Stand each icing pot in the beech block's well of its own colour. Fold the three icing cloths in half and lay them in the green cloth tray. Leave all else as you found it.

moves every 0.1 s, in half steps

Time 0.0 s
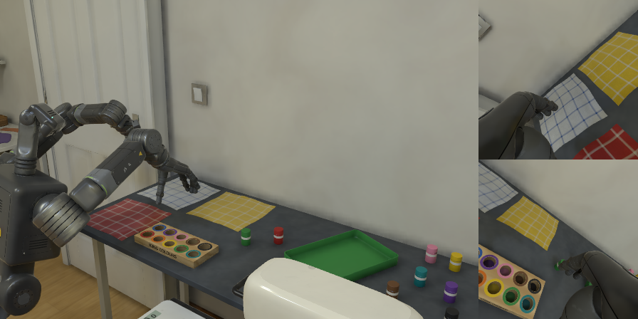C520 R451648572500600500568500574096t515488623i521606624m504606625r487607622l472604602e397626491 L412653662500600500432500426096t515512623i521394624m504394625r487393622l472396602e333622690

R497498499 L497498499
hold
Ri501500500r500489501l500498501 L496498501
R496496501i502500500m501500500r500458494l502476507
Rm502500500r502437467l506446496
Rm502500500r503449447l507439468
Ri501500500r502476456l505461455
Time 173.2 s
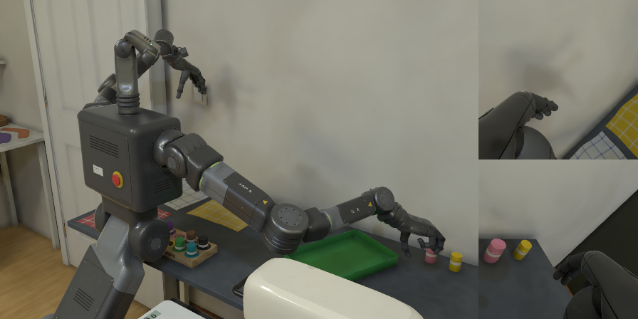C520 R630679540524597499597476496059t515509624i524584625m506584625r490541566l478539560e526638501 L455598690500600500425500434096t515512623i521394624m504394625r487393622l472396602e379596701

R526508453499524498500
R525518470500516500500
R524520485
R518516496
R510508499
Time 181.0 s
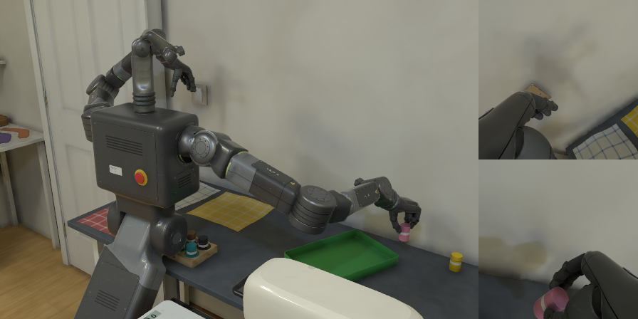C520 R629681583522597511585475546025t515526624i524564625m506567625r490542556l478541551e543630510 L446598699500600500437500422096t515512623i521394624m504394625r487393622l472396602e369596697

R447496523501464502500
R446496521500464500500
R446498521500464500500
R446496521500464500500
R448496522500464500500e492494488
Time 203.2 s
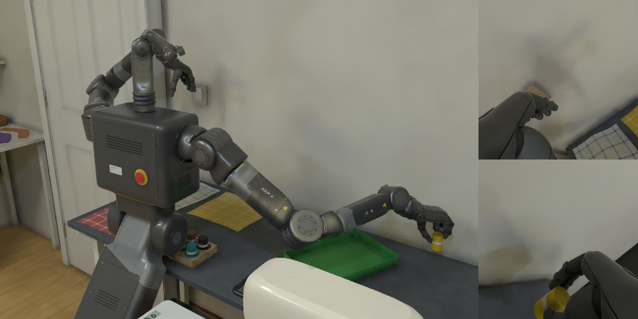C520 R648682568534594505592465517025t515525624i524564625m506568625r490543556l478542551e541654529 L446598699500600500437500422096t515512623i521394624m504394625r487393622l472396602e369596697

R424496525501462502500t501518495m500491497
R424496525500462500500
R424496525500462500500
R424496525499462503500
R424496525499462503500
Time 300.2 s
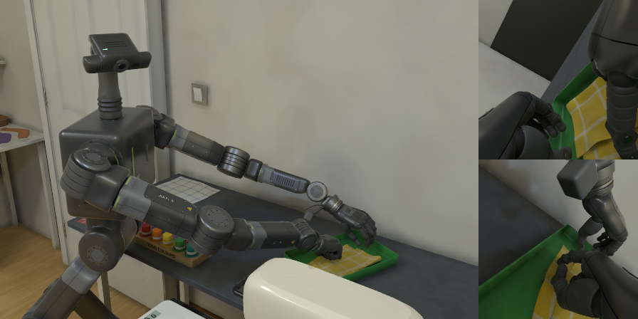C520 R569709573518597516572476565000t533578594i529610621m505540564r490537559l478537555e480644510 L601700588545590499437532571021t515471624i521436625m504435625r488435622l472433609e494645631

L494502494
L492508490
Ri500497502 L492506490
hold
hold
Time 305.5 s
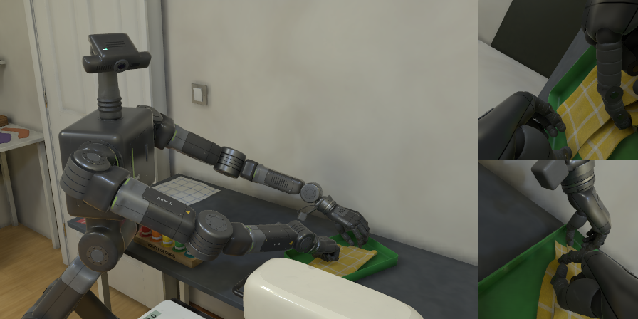C520 R566709571518597516572476565000t533578594i529610621m505540564r490537559l478537555e480645504 L597703593545590499437532571020t515471624i521436625m504435625r488435622l472433609e491648639

L500502494511494502500t501508500
L502502493516490503500t501510501i500496500m500497500r500496500l500497500
L504504492517490505500t501510501
L504504492517490505500t501511501i500496500m500496500r500496500l500496500
L502506493517490505500t501510501
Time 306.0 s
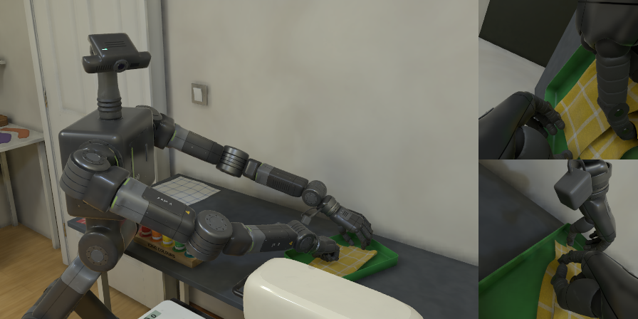C520 R566709571518597516572476565000t533578594i529609621m505540564r490537559l478537555e480645504 L598703591541590515430520569031t514476624i521431625m504431625r487430622l472428609e493645634

Ri499497502 L502506495517488507500t502512501i500496500m500496500r500496500l500496500
L503506497519488506500
L503506497518490504500
L501506497517490505500t503507501
R498500501498500501500 L499504498512492504500t503505501
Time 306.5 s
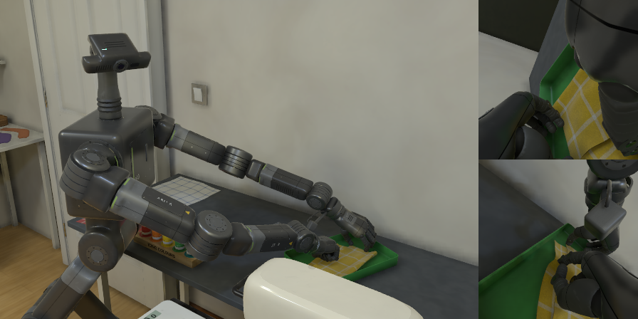C520 R566709571518597516572476565000t533578594i529609622m505540564r490537559l478537555e480645504 L599704591534588532423506564042t514485625i521428625m504428625r487427622l472425609e496642624

Ri500497501 L498502501507494502500t502497500i500502500m500501500r500505500l500504500
Ri500497500 Lt501488498i500505499m500503499r500507500l500506500
L496504501t501480497i500508499m500504499
Ri500498500 L496504501t501481496i500509498m500505499l500503500
R497498499 L496504501t500491498i500506499r500502500l500503500
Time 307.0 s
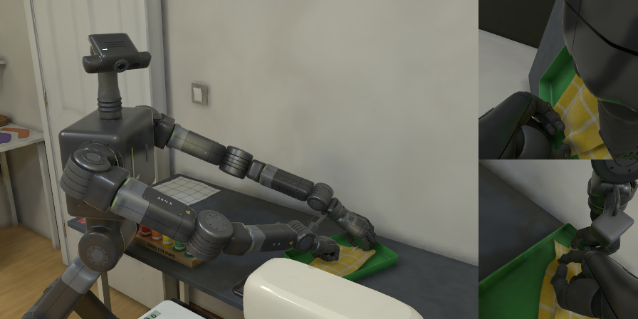C520 R566709571518597516572476565000t533578594i529609621m505540564r490537559l478537555e480645504 L599704591534588534422505563017t516466622i520435624m504433624r487434622l472431609e496641622

Lt501487496i500509498m500506499r500503500l500504500
Lt502479492i500514496m500509498r500504500l500504500
R497500499 Lt502479492i500514496m500508498r500504500l500503500
L496502499t502485494i500510497m500507498r500504500l500504500
L496504499t502488495i500511497m500505499r500505500l500505500
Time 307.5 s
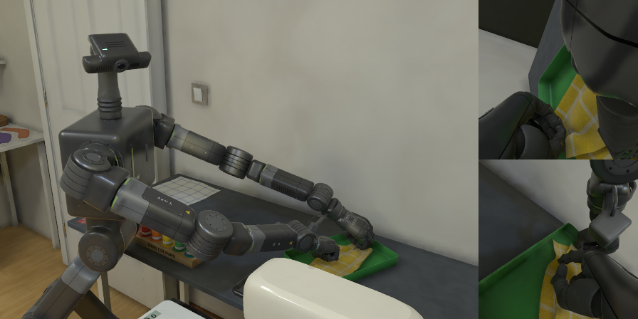C520 R566709571518597516572476565000t533578594i529610621m505540564r490537559l478537555e480645504 L599704591533588535422505563000t516451617i520443622m504443622r487439622l472437609e496641622

Lt502488494i500512496m500505499r500505500l501505500
Lt502487494i500513496m500504500r500504500l501504500
Ri499498501 Lt502486493i500514495m500504499r500504500l500504500
L496504499i499514495m501504499
Lt503485492i499515494m501504499r500503500l500503500
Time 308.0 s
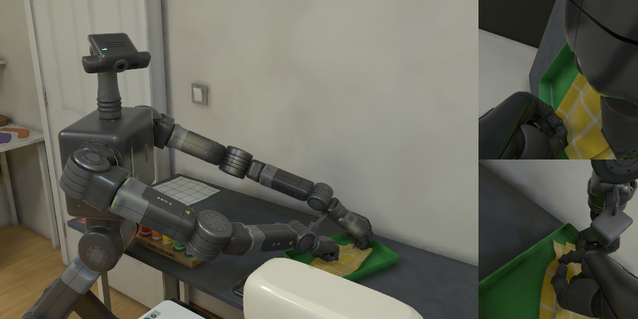C520 R566709571518597516572476565000t533578594i528610621m505540564r490537559l478537555e480645504 L599704591534588534422505563000t516451618i521445624m504448622r487446622l472444609e496641622

Ri500498501 Lt503485492m500504499
L498498501500500500500t499509506i500500502m499499503r500505500l500504500
Li500500502m500499503r500506500l500505500
L497500499t499507505i500502501m500501502l500505500
Lt500500502i500504500m500504501
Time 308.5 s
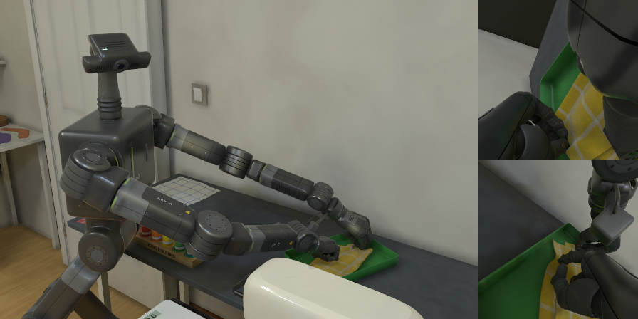C520 R566709571518597516572476565000t533578594i529610621m505540564r490537559l478537555e480645504 L599703591534588534422505563000t515459624i521446625m504447625r487452622l472449609e496641622

Lt500497501i500505500m500505500
Lt500495500i500505500m500505500
R495500498 Lt500494500i500506499
R492500494 Lt502486495i499508497m500504498
R489500493498498501500 Lt504472487i498515493m501508495
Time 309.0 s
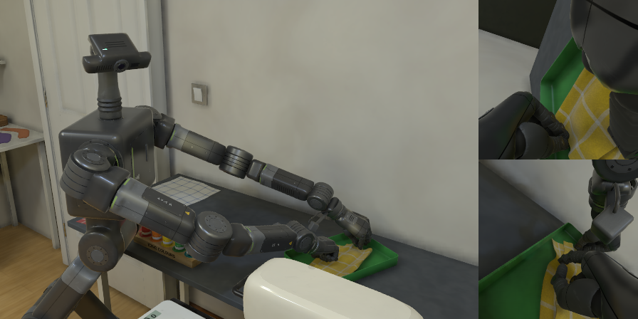C520 R565709570518597516572476565000t533578594i529610621m505540564r490537559l478537555e480645503 L599703591534588534422505563000t514457625i521449626m504452626r487453622l472451609e496641622

R489500493 Lt505460479i497522489m502512493
R489500493 Lt506462481
R489502493 Lm502511494
R492502494 Lt506467482m503510495
R495500498i500497502
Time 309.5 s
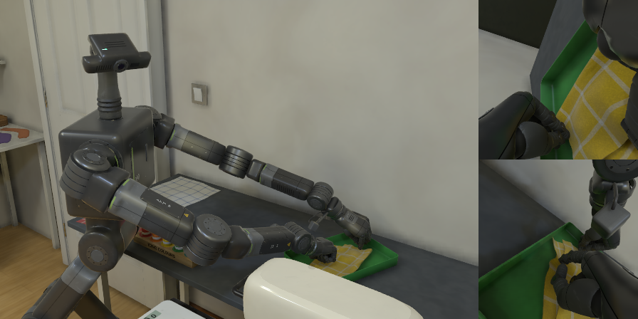C520 R563709569518597516572476566000t533578594i529611621m505540564r490537559l478537555e479645500 L599703591534588534422505563000t514450623i522449626m503453625r487453622l472451609e496641622

hold
hold
Li496522490
R497502499i500496501
hold
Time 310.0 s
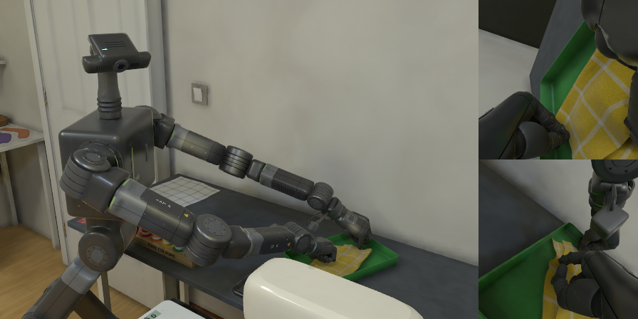C520 R563709569518597516572476566000t533578594i529611622m505540564r490537559l478537555e479645499 L599703591534588534422505563000t513450623i522450625m502453626r487453622l472451609e496641622

Ri500497500 Lt506468482
Ri499496501
L496500499t506471485i497519491m503509495
L496496499t504485493i498510496m502503497r500496500l500497500
L496492499t503500499i499503499m501500499l500496500
L497484499t502512501i500493500m501491500r500490501l500493500
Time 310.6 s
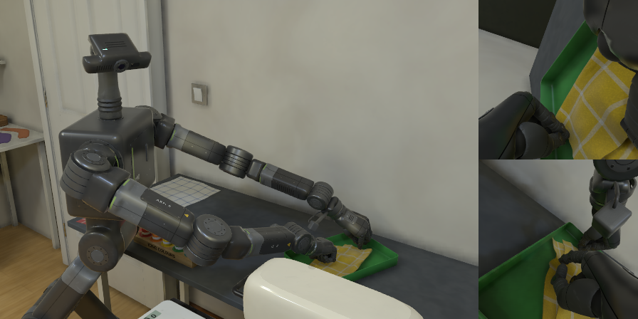C520 R563709569518597516572476566000t533578594i529610621m505540564r490537559l478537555e479645499 L599703591533588535422505563000t514452623i522448626m503452625r487449622l472448609e496641623

L497480499498500501500t502507501i499500499m500497500r500498500l500497500
Ri500496501 L498480501494502500500t501511501i499496499m500492501r500494500l500494500
L498482501490504501500t501506501i499499500m501497500r500498499l500497500
L498484501489504504500t500509500i500492500m501492500r500492500l500493500
L498484501489502504500t500503500i500497500m500496500r500497500l500497500
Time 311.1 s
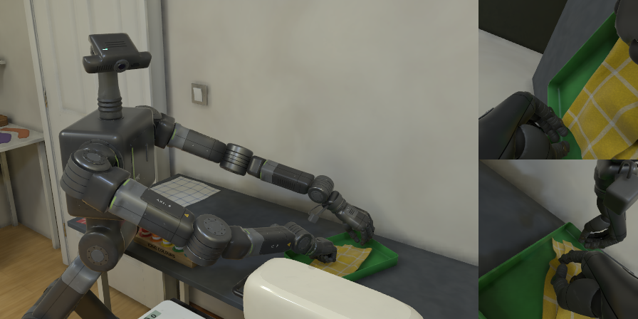C520 R563709569518597516572476566000t533578594i529610621m505540564r490537559l478537555e479645499 L599699591532591527424508564008t515465624i521442626m504442625r487441622l472440609e497640626

L499486503490502501500t500507500i500492500m500492500r500493500l500492500
L498488501492502501500t500503500i500497500m500497500r500498500l500497500
Ri499496502 L498490501494502502500t500508500i500492500m500493500r500493500l500492500
L497490499494502502500t500503500i500498500m500498500r500497500l500498500
Lt500507500i500493500m500493500r500493500l500493500
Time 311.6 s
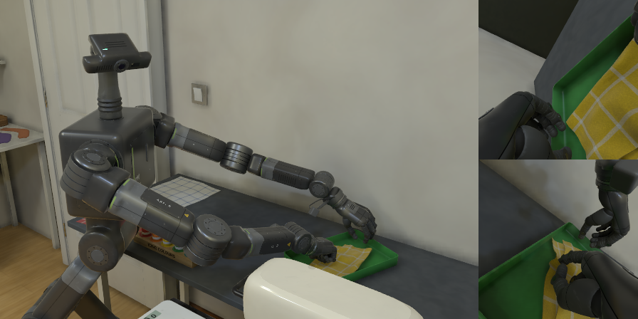C520 R563709569518597516572476566000t533578594i529610621m505540564r490537559l478537555e479645499 L599696591531593521425511565022t515472624i521435625m504435625r487434622l472432609e497640629

L496496501498500501500t500509500i500491500m500491500r500491500l501491500
hold
hold
hold
hold
L497498497
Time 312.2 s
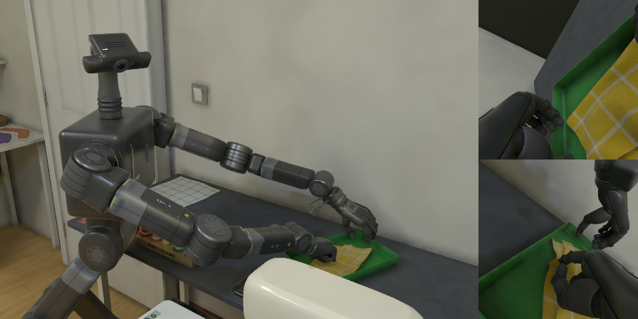C520 R563709569518597516572476566000t533578594i529610621m505540564r490537559l478537555e479645499 L599696591531593520424511565040t515480624i521426626m504426625r487425622l473423609e497640629

Ri500496501 L497498497498498501500
L495498498497494503500
L493498498497492503500
L495496498495490504500
L493498498494488506500
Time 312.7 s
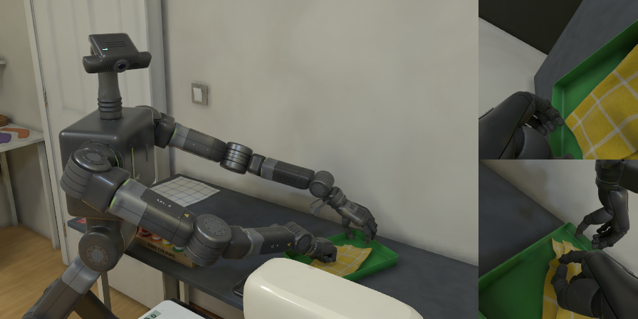C520 R563709569518597516572476566000t533578594i529610621m505540564r490537559l478537555e479645499 L598697591528594519421511560040t515480624i521426626m504426625r487425622l473423609e496640629

Ri500496502 L492496496494488506500
L492498496494488506500
L492498496494486506500
L492498496493486505500t500501500m500499500r500499500
L492498496493488505500
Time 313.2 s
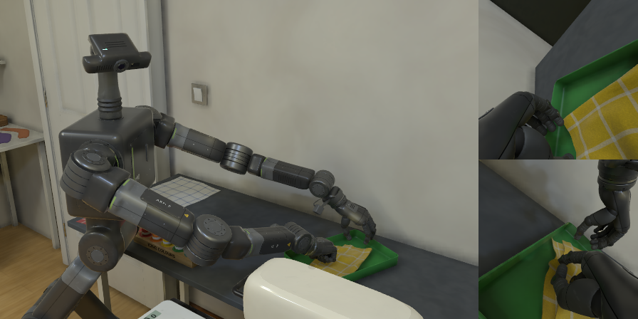C520 R563709569518597516572476566000t533578594i529610622m505540564r490537559l478537555e479645499 L597697590520597515413510548040t515481624i521426626m504425625r487425622l473423609e497640628

R496500499 L491500499494488506500
L492498496494486506500
L492498496494486506500
L492498496494488506500
Ri499497501 L492498496494488506500i500499500l500499500
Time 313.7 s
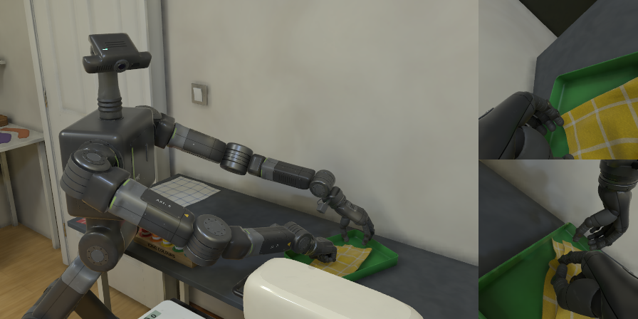C520 R563709569518597516572476566000t533578594i529610622m505540564r490537559l478537555e479645499 L595697589512599512408507538041t514481624i521426626m504425625r487424622l473423609e497640627

L492498496494486506500
L493498498494486506500
L493498498494488506500
L493500498493488505500
Ri500497500 L493508498495490504500
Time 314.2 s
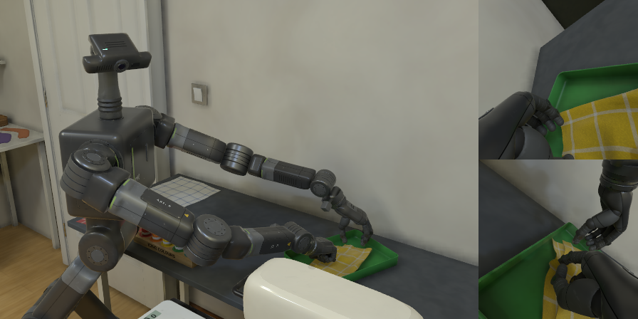C520 R563709569518597516572476566000t533578594i528610622m505540564r490537559l478537555e479645499 L593698589505600506403504525041t514481624i521425626m504425625r487424622l473423609e497640625

L493516498497494503500
L495520498
R497500499 L496518499
L498514501
Ri500497502 L498508501
